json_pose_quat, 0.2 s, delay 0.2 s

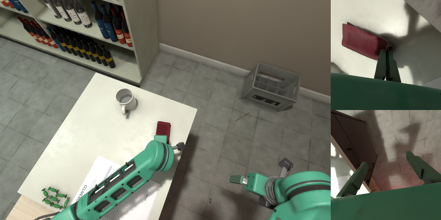R 316 -253 967, 0 0 -100, 0 -100 0, 104. L 343 77 825, 24 8 -97, -91 -32 -26, 4. Base. Head 22 69. Camera 252 21 1551, 34 14 -93, 38 -93 0
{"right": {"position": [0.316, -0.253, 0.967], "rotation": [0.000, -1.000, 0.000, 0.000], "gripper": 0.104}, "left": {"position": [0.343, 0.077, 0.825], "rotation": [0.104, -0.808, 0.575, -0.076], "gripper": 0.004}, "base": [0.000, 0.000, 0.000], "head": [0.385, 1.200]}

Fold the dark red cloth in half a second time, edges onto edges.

{"left": {"position": [0.350, 0.080, 0.847], "rotation": [-0.020, -0.814, 0.580, 0.012], "gripper": 0.000}}
